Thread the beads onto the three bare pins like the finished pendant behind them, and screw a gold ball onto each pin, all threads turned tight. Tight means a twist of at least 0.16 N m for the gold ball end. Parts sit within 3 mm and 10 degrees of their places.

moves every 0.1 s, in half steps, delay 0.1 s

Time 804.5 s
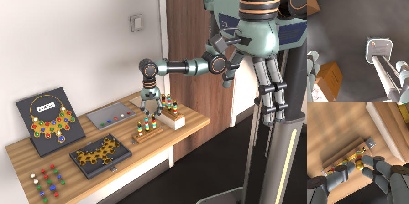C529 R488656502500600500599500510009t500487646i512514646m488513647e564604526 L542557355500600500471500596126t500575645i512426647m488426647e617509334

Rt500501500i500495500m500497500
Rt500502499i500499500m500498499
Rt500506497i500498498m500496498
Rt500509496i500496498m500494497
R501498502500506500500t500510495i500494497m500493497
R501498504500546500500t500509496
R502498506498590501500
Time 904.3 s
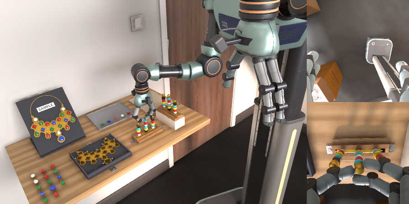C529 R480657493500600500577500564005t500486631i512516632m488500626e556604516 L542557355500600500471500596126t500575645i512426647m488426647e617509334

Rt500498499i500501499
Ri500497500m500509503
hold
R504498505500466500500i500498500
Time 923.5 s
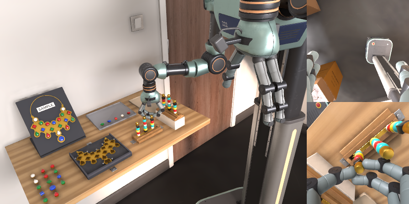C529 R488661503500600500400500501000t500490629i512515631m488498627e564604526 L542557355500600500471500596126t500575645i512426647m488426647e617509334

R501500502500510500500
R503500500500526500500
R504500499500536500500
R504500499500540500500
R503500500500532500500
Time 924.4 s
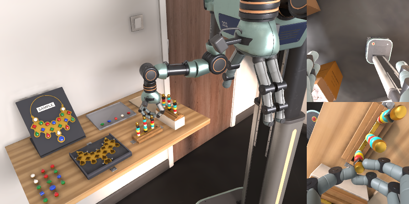C529 R488661502500600500405500530000t500490629i512515631m488497627e565604525 L542557355500600500471500596126t500575645i512426647m488426647e617509334

R503500500500534500500
R503500500499540498500
R503500500499538498500
R501500502500526500500
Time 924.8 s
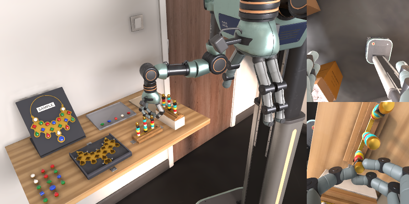C529 R489661502500600500414500551000t500490629i512515631m488497627e565604525 L542557355500600500471500596126t500575645i512426647m488426647e617509334

hold
hold
R501500502500516500500
R503500500500532500500t500514491i500482490m500494496
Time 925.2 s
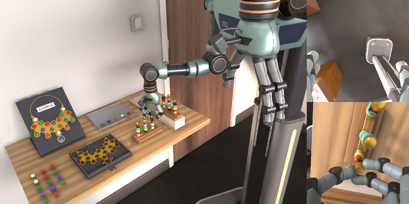C529 R489661502500600500419500558000t500490629i512515631m488497627e565604525 L542557355500600500471500596126t500575645i512426647m488426647e617509334

R502500499500540500500
R502500499500540500500
R500500500500540500500
R500500500498540501500
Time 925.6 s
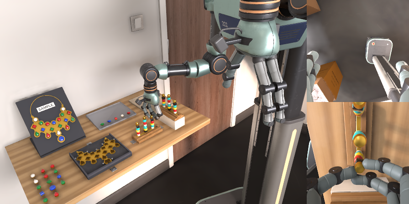C529 R489661501500600501438500579000t500490629i512515631m488497627e565604524 L542557355500600500471500596126t500575645i512426647m488426647e617509334

R500500500498542501500
R500500500500540500500
R500500500499540498500
R500500500500538500500
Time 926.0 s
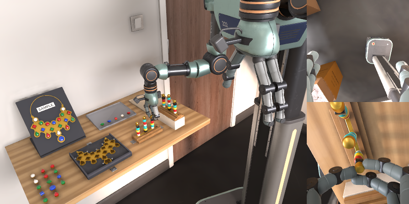C529 R489661501500600500464500593000t500490629i512515631m488497627e565604524 L542557355500600500471500596126t500575645i512426647m488426647e617509334

R501500502500524500500
R501500502500510500500
hold
Rt500514491i500481489m500493495
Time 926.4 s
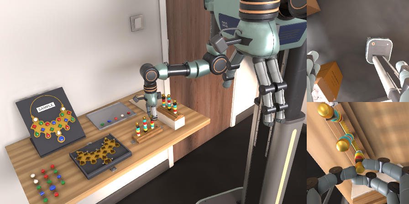C529 R489661501500600500478500598000t500490629i512514631m488497627e565604524 L542557355500600500471500596126t500575645i512426647m488426647e617509334

R501500504500502500500
R500500503500516500500
R501500502500532500500
R501500502500540500500
R501500502500542500500
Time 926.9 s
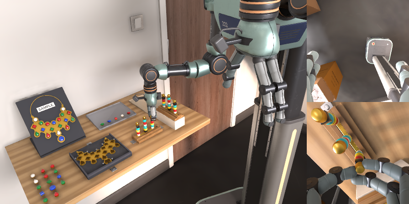C529 R489661500500600500497500600000t500490629i512514631m488496627e565604524 L542557355500600500471500596126t500575645i512426647m488426647e617509334

R500500503500542500500
R500500503500542500500
R500500503501540502500
R501500502501540502500
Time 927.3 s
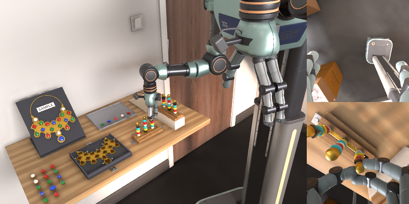C529 R489661500500600500526500596000t500490629i512514631m488496627e565604523 L542557355500600500471500596126t500575645i512426647m488426647e617509334

R501500502500540500500
R500500503502538499500
R500500503502524499500
R500500503500510500500
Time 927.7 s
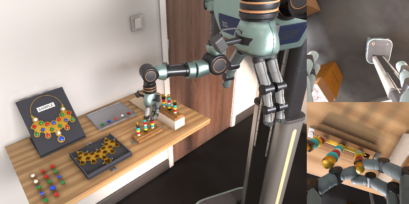C529 R488661500500600500548500588000t500490629i512514631m488496627e564604523 L542557355500600500471500596126t500575645i512426647m488426647e617509334

hold
hold
R502500503500486500500
R502500503500476500500
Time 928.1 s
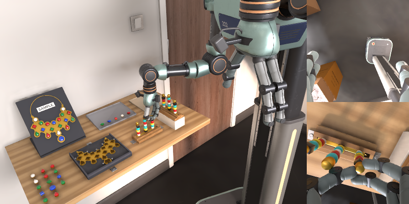C529 R488661500500600500549500587000t500490629i512514631m488496627e564604523 L542557355500600500471500596126t500575645i512426647m488426647e617509334

R502500503500480500500
hold
hold
hold
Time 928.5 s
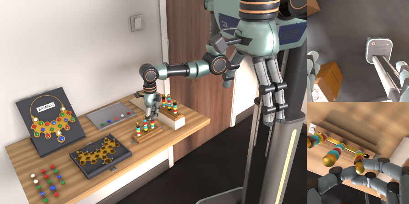C529 R489661500500600500539500592000t500490629i512515631m488497628e565604523 L542557355500600500471500596126t500575645i512426647m488426647e617509334

Rt500509495i500488494m500496497
Rt500502499i500498499m500499499
Rt500499500i500501500m500501500
Rt500497500i500502500m500503500
Rt500496500i500503500m500504500
Rt500494501i500506500m500509501
Rt500496500m500515502
Ri500501499m500514502
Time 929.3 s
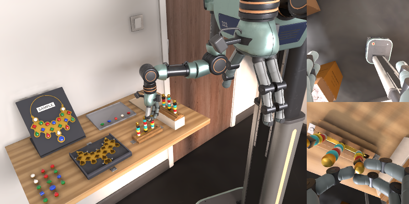C529 R489661500500600500539500592010t500485630i512519631m488503628e565604523 L542557355500600500471500596126t500575645i512426647m488426647e617509334

Ri500497499
Ri500495499m500505501
Ri500496500m500502501
hold
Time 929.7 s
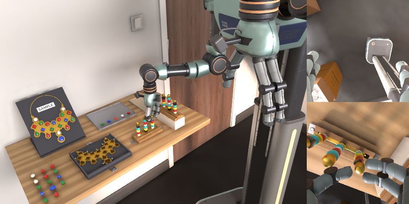C529 R489661500500600500539500592016t500483629i512518631m488514630e565604523 L542557355500600500471500596126t500575645i512426647m488426647e617509334

hold
Rt500499500i500501500m500502500
Ri500501500
hold
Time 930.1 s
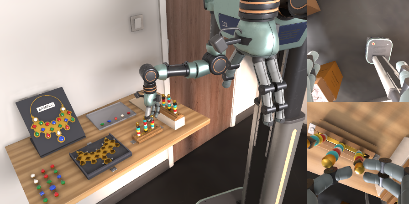C529 R489661500500600500539500592016t500483629i512516631m488515630e565604523 L542557355500600500471500596126t500575645i512426647m488426647e617509334

R502498506500474500500
R503498508500436500500
R503498510500408500500
R502498509500402500500
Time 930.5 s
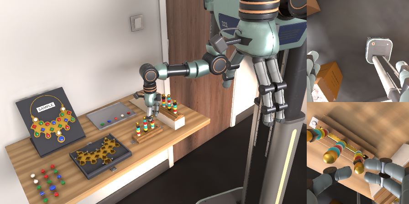C529 R489661500500600500518500598018t500482629i512517631m488517630e565604524 L542557355500600500471500596126t500575645i512426647m488426647e617509334

R502500509500398500500
R501500507498400501500
R499500506498398501500
R499498506500398500500
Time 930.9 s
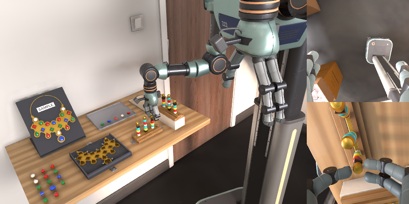C529 R489661502500600500441500581018t500482629i512517631m488517630e565604525 L542557355500600500471500596126t500575645i512426647m488426647e617509334

R499498506500400500500
R496498505500400500500
R496500505500424500500
R500500503500464500500
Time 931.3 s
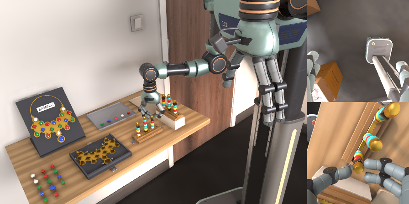C529 R488661502500600500404500529018t500482629i512517631m488517630e564604526 L542557355500600500471500596126t500575645i512426647m488426647e617509334

hold
R501498502
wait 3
R502498503
hold
hold
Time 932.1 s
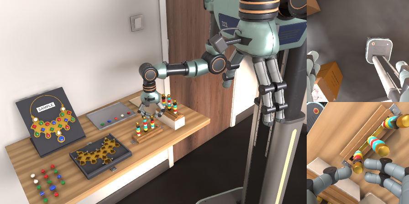C529 R488661503500600500401500514018t500482629i512517631m488517630e564604526 L542557355500600500471500596126t500575645i512426647m488426647e617509334

hold
hold
R501500504
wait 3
Rt500505500i500495500m500495500
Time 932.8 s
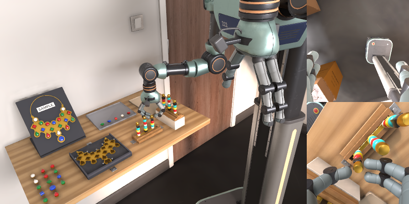C529 R488661503500600500401500514018t500482629i512517631m488517630e564604526 L542557355500600500471500596126t500575645i512426647m488426647e617509334

hold
Rt500505500i500495500m500495500
R501498502t500503500i500500499m500495500
Rt500498500m500495500
Rm500495500
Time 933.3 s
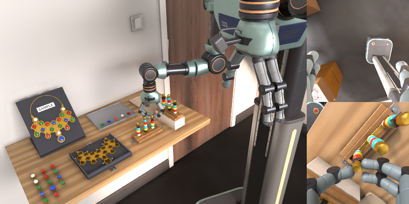C529 R488661503500600500401500514009t500487630i512514631m488512630e564604526 L542557355500600500471500596126t500575645i512426647m488426647e617509334

Rm500495500
Rt500501500m500500499
Rt500507497i500495498m500497498
Rt500504500i500497500m500498500
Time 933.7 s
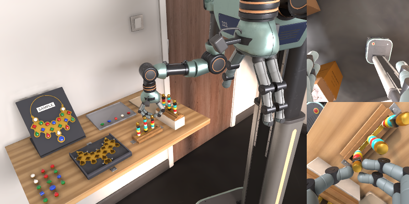C529 R488661503500600500401500514009t500485629i512514630m488506630e564604526 L542557355500600500471500596126t500575645i512426647m488426647e617509334

Rt500501500i500500501m500500501
Rt500505497i500495497m500497498
Rt500511493i500490495m500493495
Rt500514490i500487492m500490493
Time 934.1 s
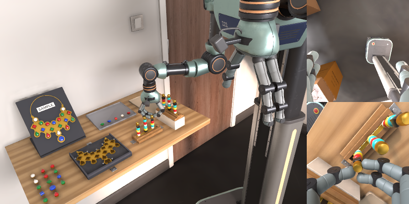C529 R488661503500600500401500514004t500488629i512514630m488504629e564604526 L542557355500600500471500596126t500575645i512426647m488426647e617509334

hold
Rt500512493i500487494m500496499
Rt500508496i500490496m500500501
Rt500506497i500491497m500501502
Ri500491496
R502500503500510500500
R504500502500526500500
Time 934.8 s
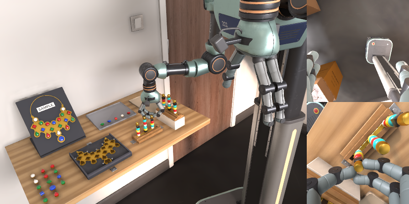C529 R488660503500600500401500514001t500489629i512514631m488500627e564604526 L542557355500600500471500596126t500575645i512426647m488426647e617509334

R506500501500528500500
hold
Rt500507497i500490496m500499500
R502500503
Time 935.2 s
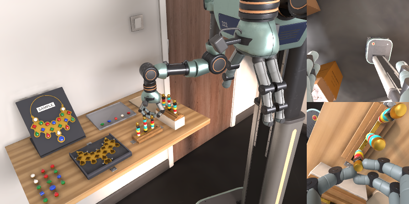C529 R489660503500600500404500528000t500490629i512514631m488500628e565604526 L542557355500600500471500596126t500575645i512426647m488426647e617509334

Rt500507496i500489495
Rt500504498i500494498
Rt500500499i500499500m500500499
Rt500498500i500501500m500502500
Rt500497500i500503500m500503500
Rt500496500i500504500m500505501
